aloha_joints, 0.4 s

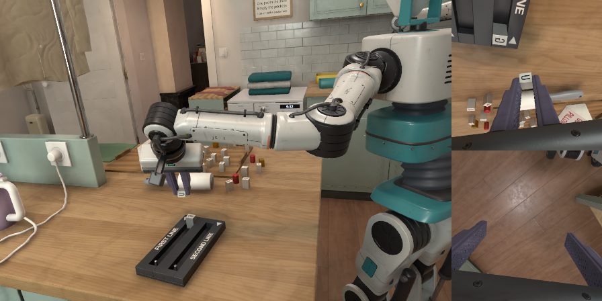R joints -18 122 24 116 -61 80 -145, 374 -343 174, 0 0 -100, 0 100 0, 128. L joints 109 126 -94 71 110 -90 -83, 181 701 83, 53 -23 -82, 47 88 6, 19. Torso joints 393. Base. Camera -518 904 433, 85 -41 -34, -46 -89 -8
[1.907, 2.206, -1.638, 1.243, 1.919, -1.564, -1.446, 0.15, -0.310, 2.137, 0.419, 2.020, -1.061, 1.392, -2.532, 1.00, 0.393, 0.000, 0.000, 0.000]

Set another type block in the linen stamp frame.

[1.720, 2.194, -1.552, 1.564, 1.670, -1.492, -1.245, 0.00, -0.310, 2.137, 0.420, 2.020, -1.060, 1.392, -2.532, 1.00, 0.393, 0.000, 0.000, 0.000]
